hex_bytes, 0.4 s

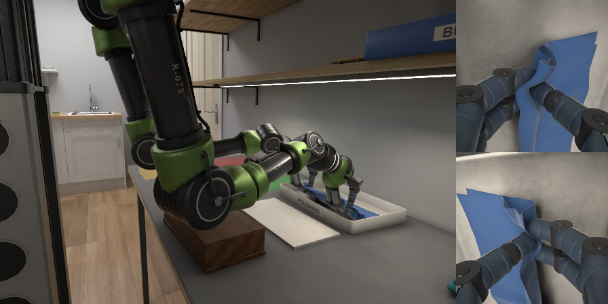R 336 303 740, 39 91 16, -84 42 -34, 0, tips 0 -4 145, 12 6 147, -12 7 145. L 270 302 901, 39 91 16, 84 -42 34, 0, tips 0 5 146, 12 -5 147, -12 -6 147. Base. Camera 1147, 0 20 98, 100 -1 0

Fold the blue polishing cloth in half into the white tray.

802831722800800800D418006028AF8009C388080098086E7FF7C871E800800800D6C800A248C080064087D800621882800800800
